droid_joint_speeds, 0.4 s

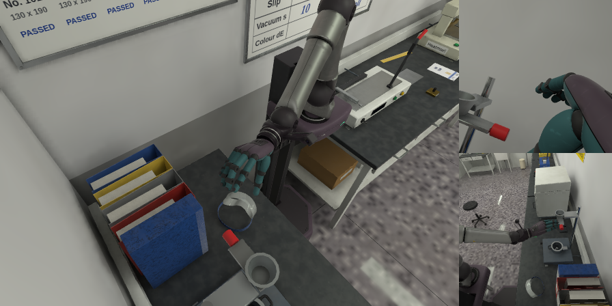R joints 73 14 4 110 4 -34 11, 289 -565 1423, 40 -70 -59, 0 -64 77, 96, tips 15 -12 123, 21 105 124, 4 106 125, -13 107 122, -28 103 103. Torso joints 898. Camera 565 -825 1999, -52 39 -76, 60 80 0

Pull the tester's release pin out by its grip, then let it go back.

done
